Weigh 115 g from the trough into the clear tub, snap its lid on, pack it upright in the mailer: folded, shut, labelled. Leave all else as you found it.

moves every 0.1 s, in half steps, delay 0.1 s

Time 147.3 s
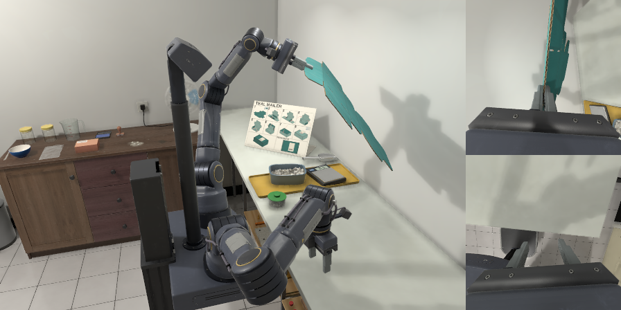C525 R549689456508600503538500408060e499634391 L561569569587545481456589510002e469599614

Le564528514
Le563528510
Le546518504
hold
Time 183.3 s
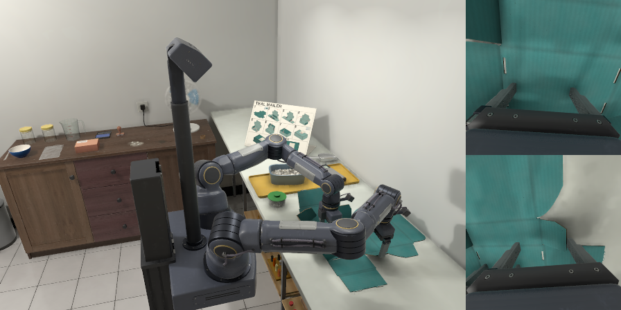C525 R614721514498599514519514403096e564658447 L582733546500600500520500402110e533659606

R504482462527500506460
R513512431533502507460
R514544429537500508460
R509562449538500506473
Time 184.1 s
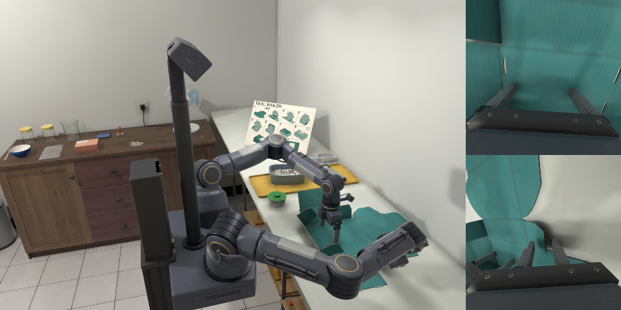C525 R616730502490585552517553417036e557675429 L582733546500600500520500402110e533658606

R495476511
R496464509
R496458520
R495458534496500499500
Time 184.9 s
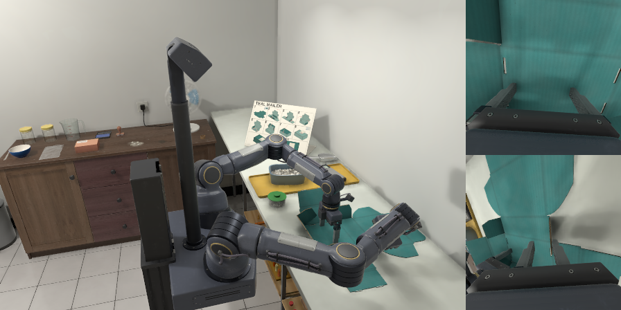C525 R614718512490585551517552416036e560669434 L582733546500600500520500402110e534658606

R486510562
R488524555
R489534551
R491548539
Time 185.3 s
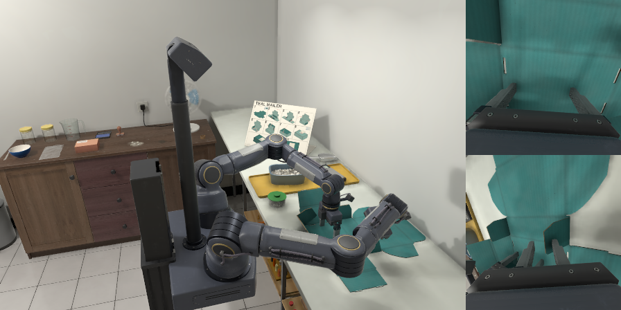C525 R612720527490587549517550415036e563669442 L582733546500600500520500402110e534658606

R493550529
R497536516e501524513
R499508504e499514504
R499480494500500500500
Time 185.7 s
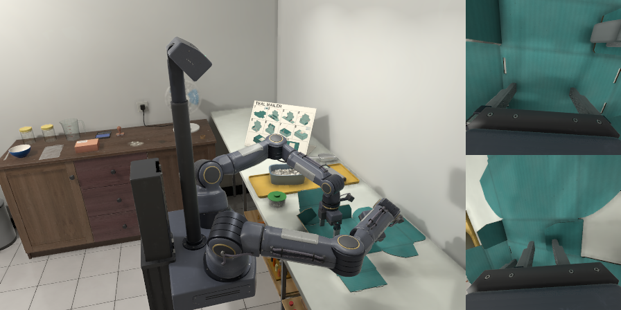C525 R610728533490587549517550415036e564673446 L582733546501600500520500402110e534658606

R502452482
R505436466494500499500 L494522501
R508436457490500498500
R509442451486500497500e493458484
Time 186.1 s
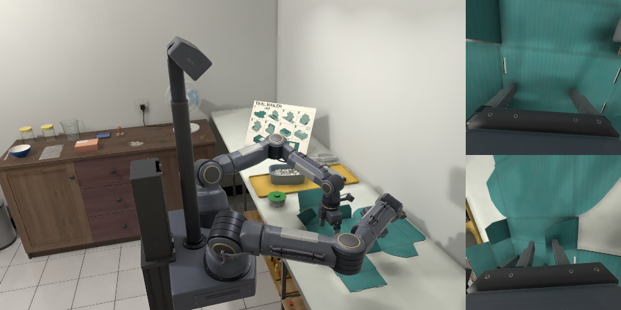C525 R611722530490587548517549415036e563668444 L582733546500600500520500402110e534658606

R509450451486500497500e493462486
R505468468e499478496
R500486490
hold
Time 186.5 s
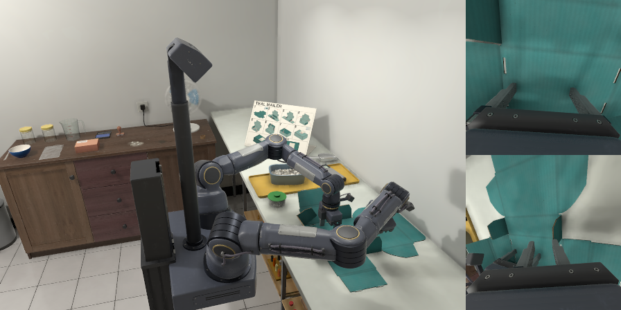C525 R613710520492591540518541410036e562660441 L582733546501600500520500402110e533658606

hold
hold
hold
R484512470490500498540
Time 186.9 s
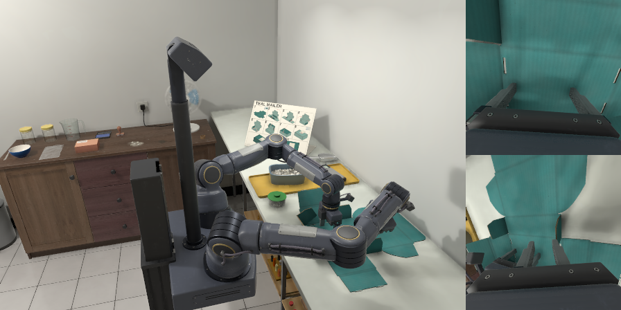C525 R613710520492591540518541410036e562660441 L582733546501600500520500402110e534658606

R467524437482500496540
R459530419479500495540
R458532421478500497540e475490447
R457534419476500497540e473488449
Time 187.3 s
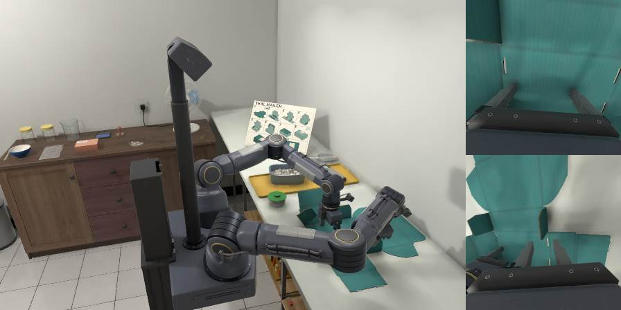C525 R607715509494595531519531407047e559657433 L582733546501600500520500402110e533658606

R457534417476500497535e470482450
R461532426479500495500e474484459
R465532435480500496500e477488466
R467534437482500498500e478494469
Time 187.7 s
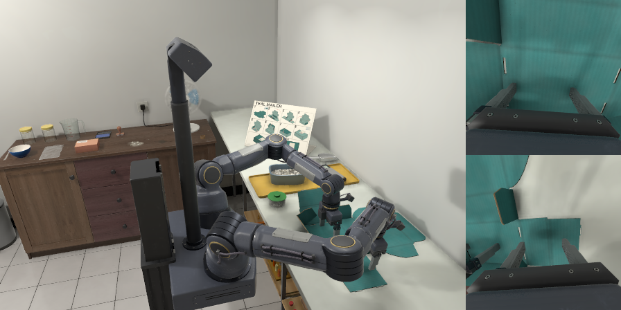C525 R599722493497599515519515403076e553654422 L582733546501600500520500402110e533658606

R468536442484500498500
R477540466490500498500
R489540495496500499500
R495528511
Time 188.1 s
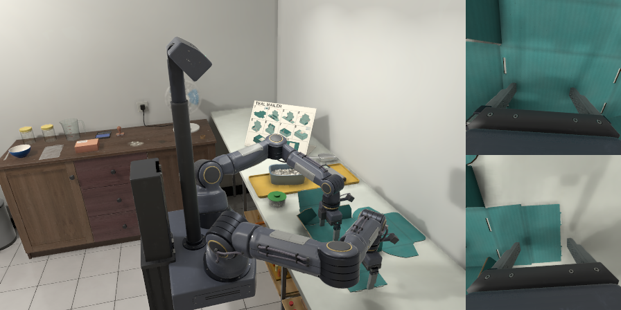C525 R593730482499600505519505402097e549653417 L582733546501600500520500402110e533658606

R498510516
R496500518
R496498518
R497498514
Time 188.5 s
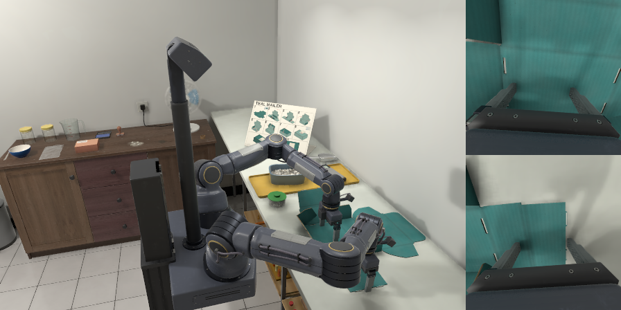C525 R592733484499600504519504402097e551655419 L582733546501600500520500402110e534658606

R498498510
hold
hold
R498484510510500502500
R498472510516500502500e486504480
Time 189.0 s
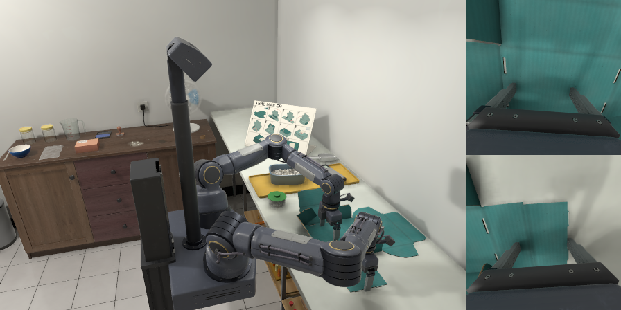C525 R592733484499600503519503402097e551655420 L582733546500600500520500402110e533658606

R497462512516500502500e486502480
R497456516514498503500
R495454523510498502500
R494458527
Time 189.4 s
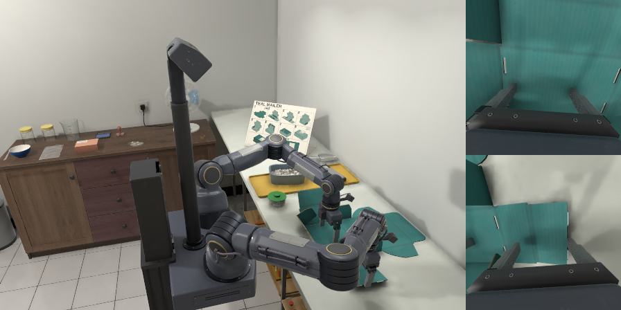C525 R592727485497599511519511403097e549654416 L582733546500600500520500402109e533658606

R493464531506500501500
R492468535
R491474539e508496512
R493480533506498499460e506504508
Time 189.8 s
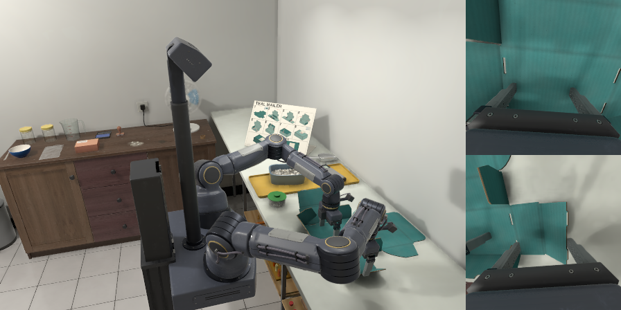C525 R591719490497599513519513403097e549650418 L582733546500600500520500402109e533658606

R501486494514498501460e487516477
R509494449524500503460
R514518421527502506500
R513544423527500506500
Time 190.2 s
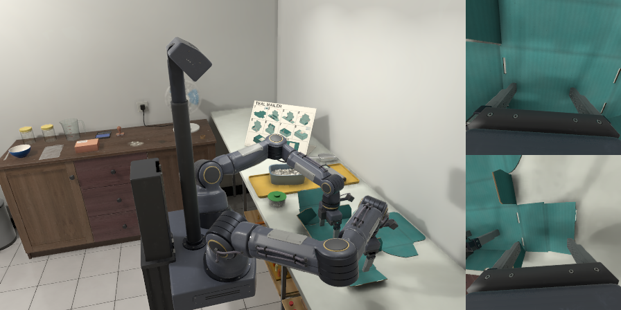C525 R592716488496598521519522404097e546652414 L582733546500600500520500402109e534658606

R511566443527500506460e463580453
R506570464530500505468
R500544500532500505500
R495512523532500505500
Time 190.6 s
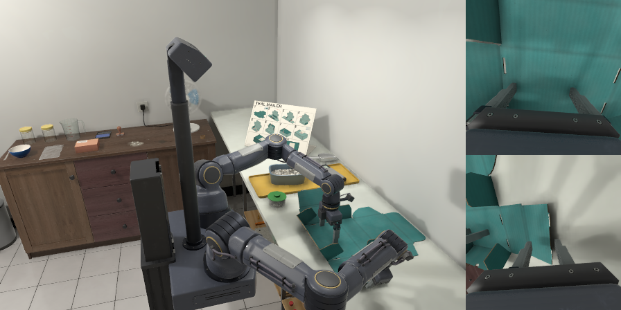C525 R594727476492591541517542411039e538666403 L582733546500600500520500402109e533658606

R495488523520500504500
R497476512508500502500
R497462514502500500500
R493456523504500501500e505486503
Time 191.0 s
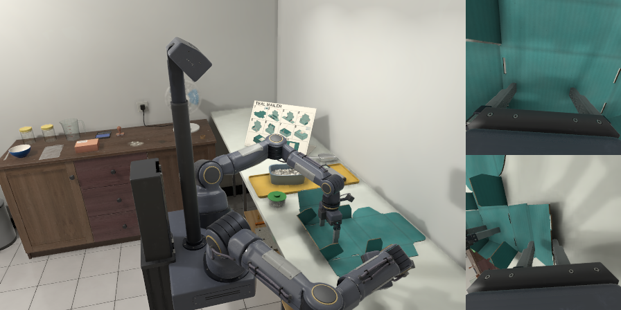C525 R594727479489583555516556419036e536672402 L582733546500600500520500402109e533658606

R491466533504500501500e507496506
R491480541502500500486
R490474543494500499500
R492460537486500497500
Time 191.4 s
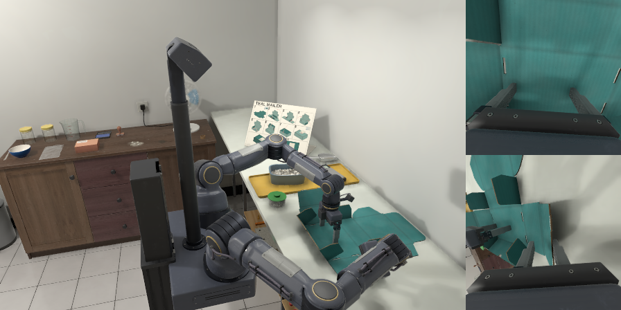C525 R592720485489582557516558420036e538670403 L582733546500600500520500402109e533658606

R492450537482500496500
R490450543482500496500e526446530
R490456547482500496500e527454535
R489460551482500496500e531452544
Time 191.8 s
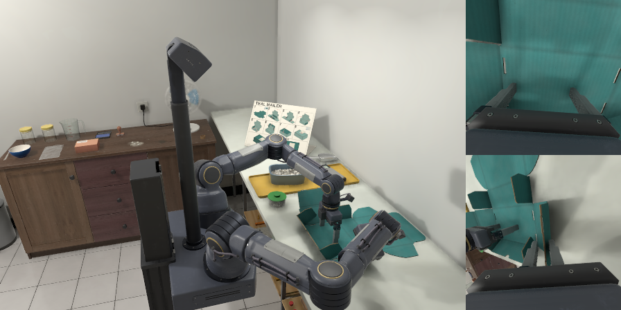C525 R591712493491588547517548414022e543659408 L582733546500600500520500402109e534659606

R490466553479500495500e533450553
R490472555477500495500e535452561
R487480559482500496500e534464561
R486488561490500498500e529480554
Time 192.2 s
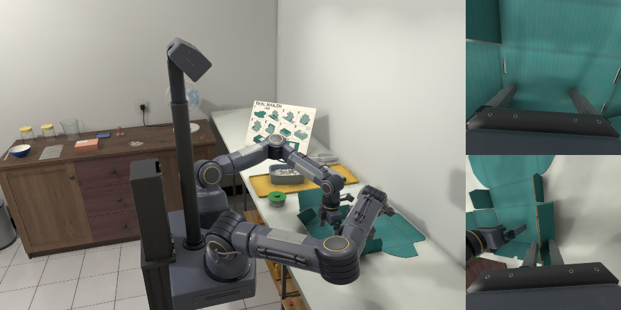C525 R589704504494594533518533408022e550649419 L582733546500600500520500402109e534659606

R486494564e526496547
R486496561502500500500
R491498539
R498500510
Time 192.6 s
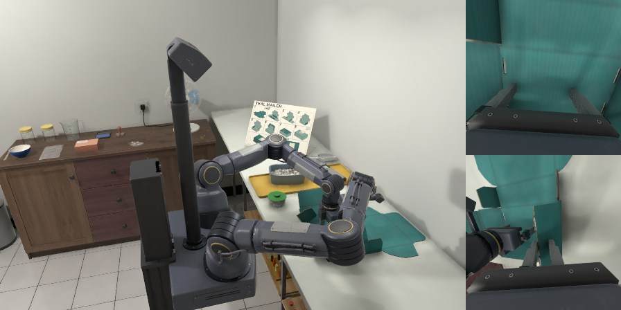C525 R586703517494596529519529406022e555646429 L582733546500600500520500402109e534658606

R505500468496500499500
R512498437488500497500
R514496421484500497500e478482470
R514490421484500497500e478484470
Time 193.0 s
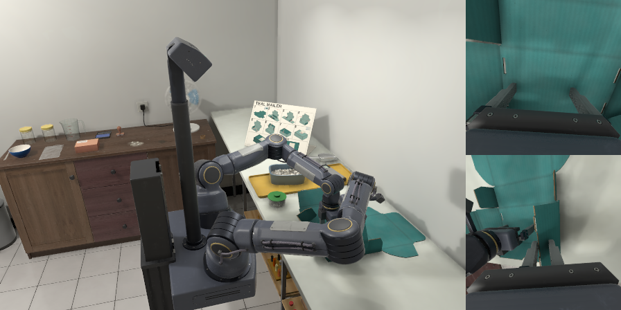C525 R587703512495597526519526405022e554644428 L582733546500600500520500402109e534658606

R515476425486500497500e477478474
R512468435486500497500e477472483
R507476459490500500500
hold
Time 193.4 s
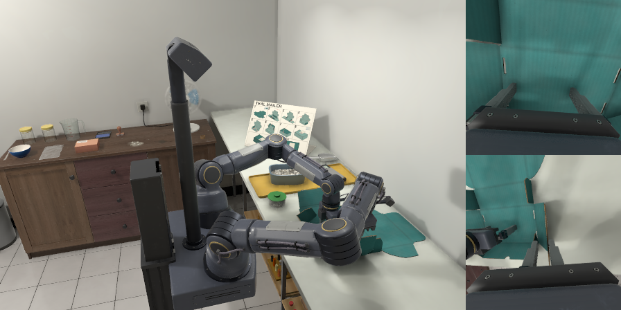C525 R590698496497599515519516403022e549640422 L582733546501600500520500402109e533658606

R498498500
hold
R500500502500498500540
R505502507500486500540
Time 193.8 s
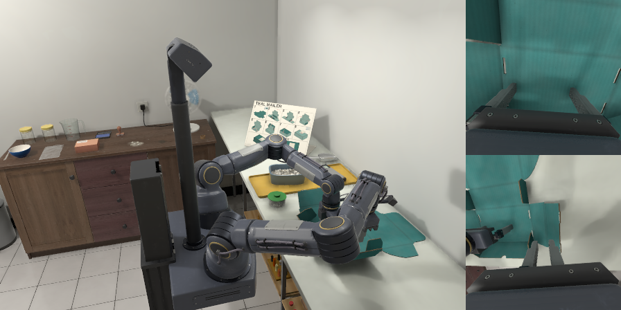C525 R590697494497599514519514403022e548639422 L582733546500600500520500402109e533659606

R511502513500472500540
R515502516500466498540
R515502516500466498540
R513502515500464500540e521520523
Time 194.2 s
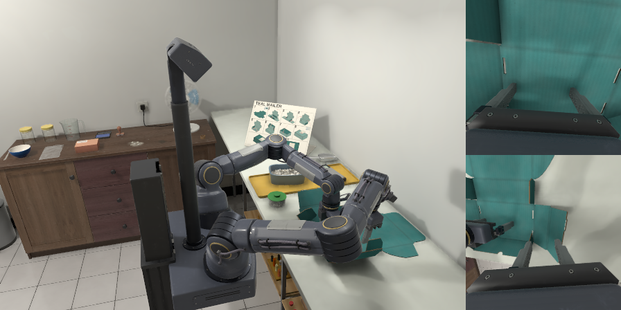C525 R593698497495599513538514409054e551640425 L582733546500600500520500402109e533659606

R513502515500464500540e521518525
R515502516500464500535e521516527
R517504516498462500500e520514531
R516504518500462500500e520518531
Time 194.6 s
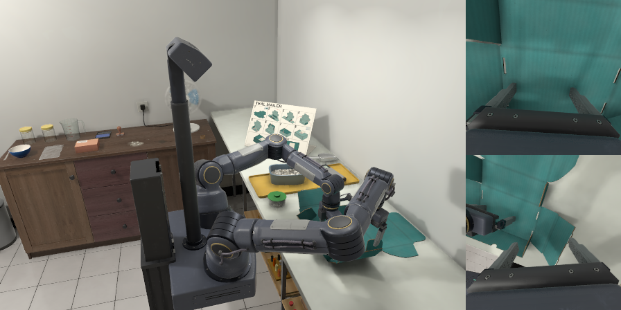C525 R596698500491599511561514422110e555644430 L582733546500600500520500402109e534658606

R516506518500460498500
R516508518500462498500
R517510516498464500500
R518512518500466500500
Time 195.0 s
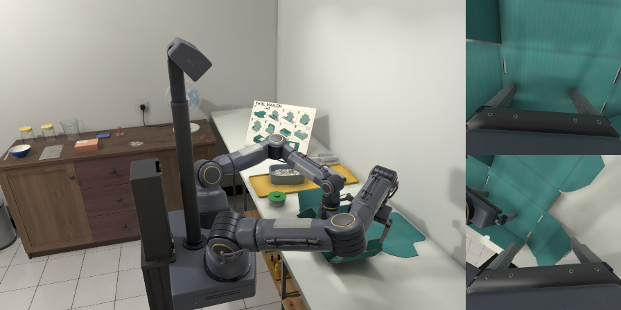C525 R600700503489599508580514442110e558647436 L582733546500600500520500402109e534658606

R518512518500466500500
R517514516500468500500
R516516518500468498500e513520532
R519518517500470498500e515524534
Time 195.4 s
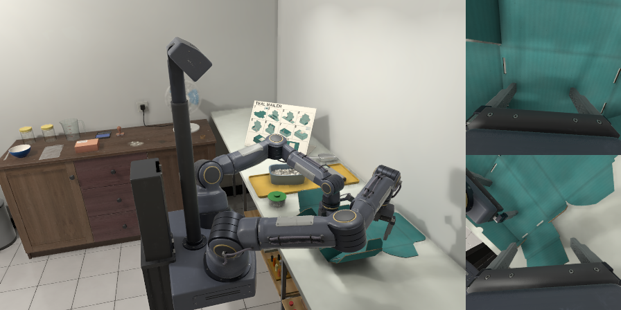C525 R604703507487599505592514463110e562649443 L582733546500600500520500402109e534658606

R518520518500470500500
R520522519500468500500
R522526521500466500500
R524532522500464498500
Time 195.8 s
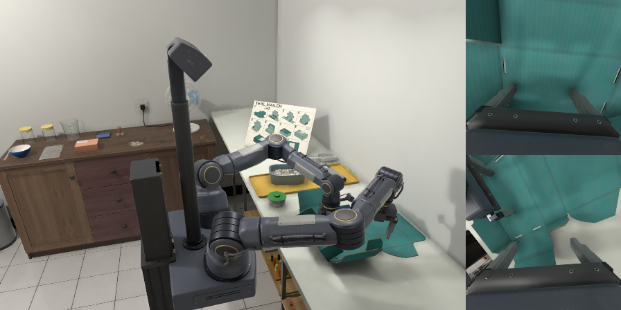C525 R609708511486599502598514486110e564653451 L582733546500600500520500402109e534658606

R520536521500462498500
R513542513498464498500
R507548506498470500500
R498550502500480500500e503534505
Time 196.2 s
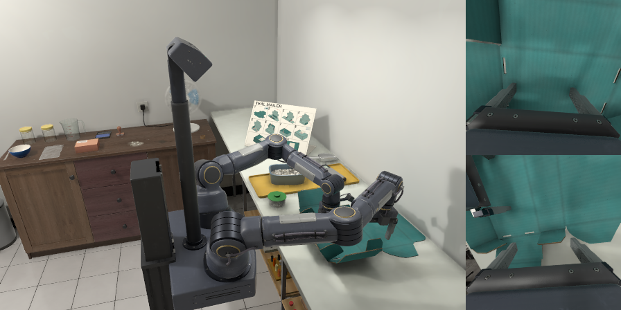C525 R613716515486599498598514512110e566657459 L582733546500600500520500402109e534658606

R494548501500488500500
R494530499
hold
hold
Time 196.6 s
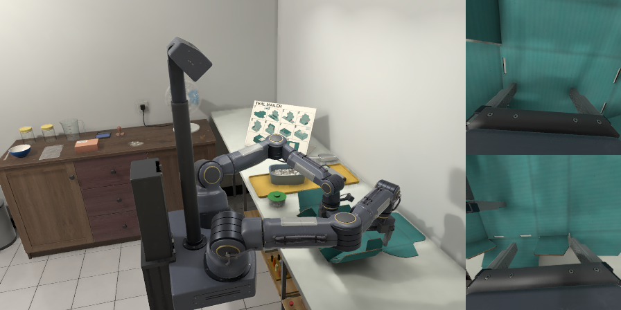C525 R612724515486599497597514519110e566663460 L582733546500600500520500402109e534658606

hold
R490494498
R480486496
R477476495
R472470496502500500500
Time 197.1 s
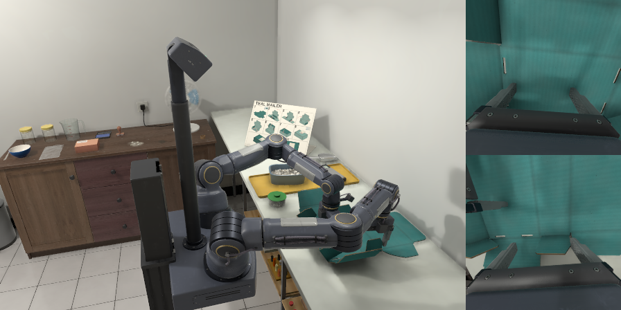C525 R611723514486599497597514519110e566662457 L582733546500600500520500402109e534658606

R464466494506500501500
R457466492511500505500
R451472491517500508500
R444482492522500511500e485514437
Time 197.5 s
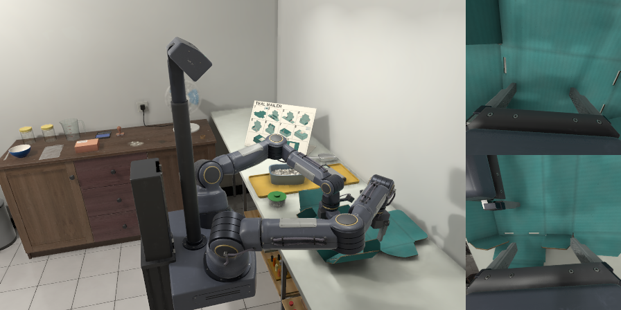C525 R605716513488599502597512519110e564657450 L581733546500600500518500402110e534658606

R439488490526498514500e482526433
R437498490525496516500
R435508489520494519500
R439520490515492518488
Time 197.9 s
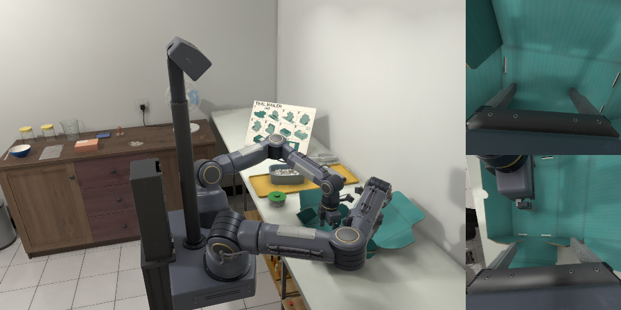C525 R594711511484597519597512523110e560659435 L581733546500600500517500401110e534658606

R454530494510494508500
R474536498506496499470
R489536502500498498500
R499530506498498502473
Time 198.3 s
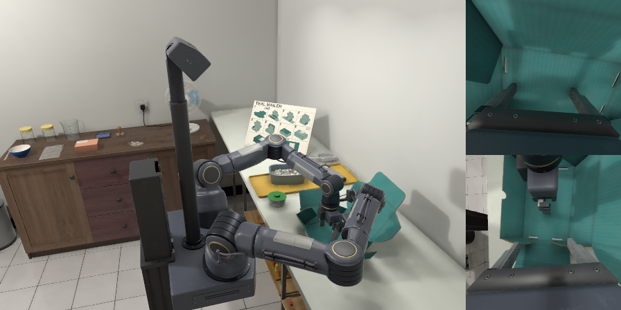C525 R586712510484595528596507528090e556662426 L581733546500600500517500401110e534659606

R505526507499502504500
R510522512499506504490e508522512
R512524511498508502500e508520512
R511524513497508497500e507510514
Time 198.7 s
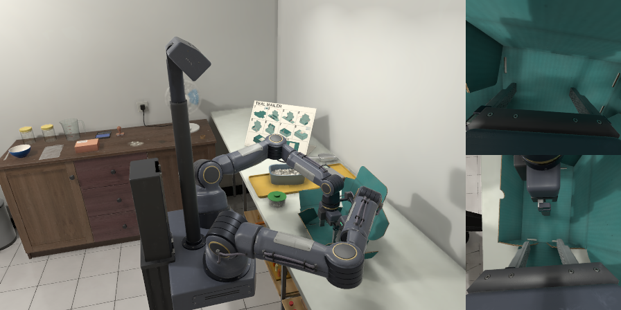C525 R587714512487595529596505527054e557664427 L581733546500600500519500402110e534658605

R508528508489506493500
R507530504481504492500
R506536501474504490500
R502540498471504491497
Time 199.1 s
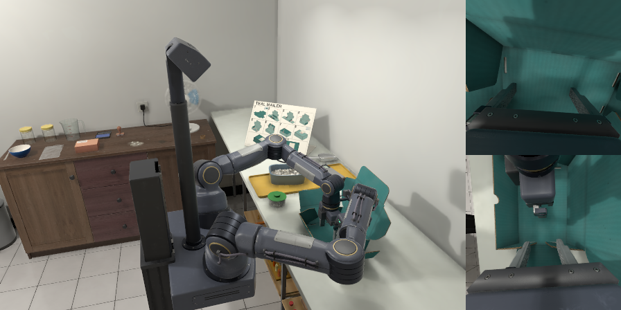C525 R588714514493597525597501523053e558661430 L582733546501600500520500402110e534659605

R503540495480504498500
hold
hold
hold
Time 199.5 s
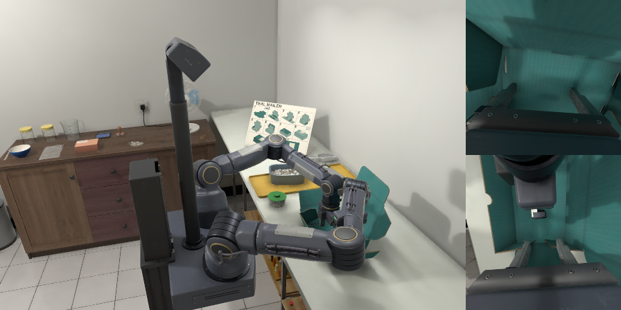C525 R588715515499599514598498522053e560657435 L582733546501600500520500402110e534659605

hold
hold
R502528492489504502500
R499522494482506500494
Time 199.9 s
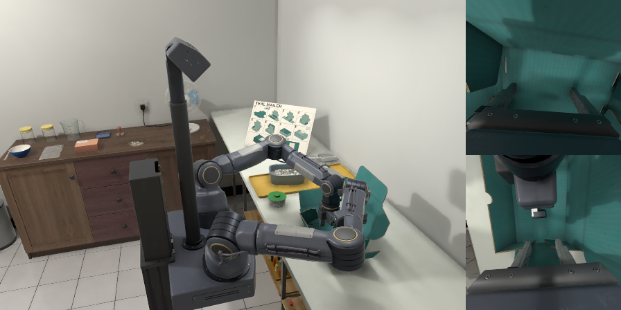C525 R588715515499599514598498522049e560657435 L582733546501600500520500402110e534659605

R499520496479504501500
R499516496484502500492
R499518496489500502500
R499516496496500501494e505512507
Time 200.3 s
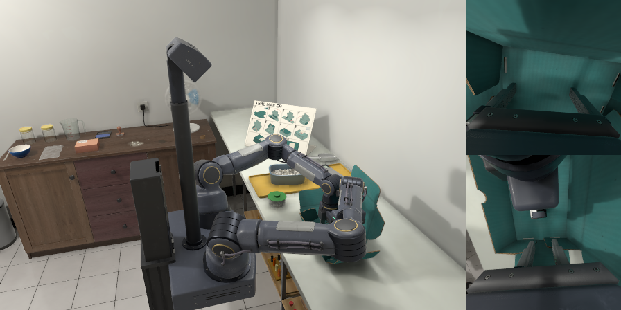C525 R588716514501600501598499520034e561654440 L582733546501600500520500402110e534659605

R501518496
R501516496500500500493
R502518498
R500516500500500500494
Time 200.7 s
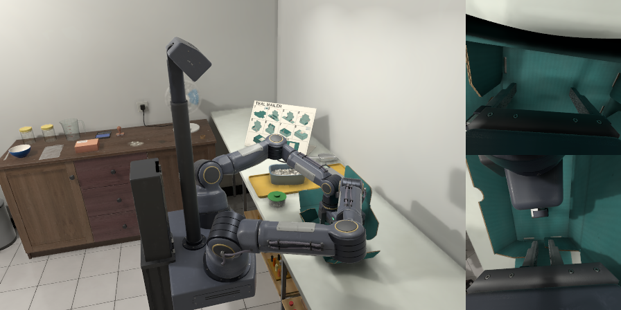C525 R588718514500600500598500520021e562655440 L582733546501600500521500402110e534658605

R500516498
R498516498
hold
hold
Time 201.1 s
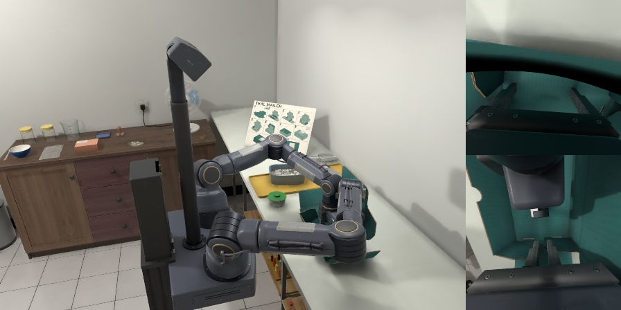C525 R588719514501600500598499520015e562655440 L582733546501600500521500402110e534658605

R498518498
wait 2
R506504499
R515492499
R529480500
